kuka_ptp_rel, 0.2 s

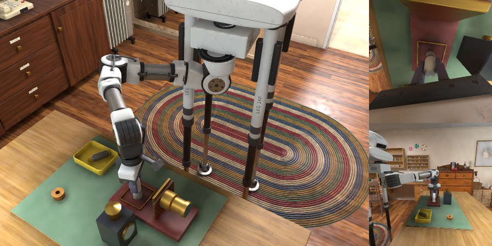R joints 65 99 -82 108 -79 95 -58, 701 -81 90, -1 0 -100, 98 21 -1, 26. Torso joints 558. Base. Camera 1250 323 946, -68 -30 -67, -40 92 0

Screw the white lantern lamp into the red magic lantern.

PTP_REL {A1 0.46, A2 1.60, A3 -1.13, A4 0.16, A5 1.21, A6 -1.96, A7 24.91}
GRIP(20.2)
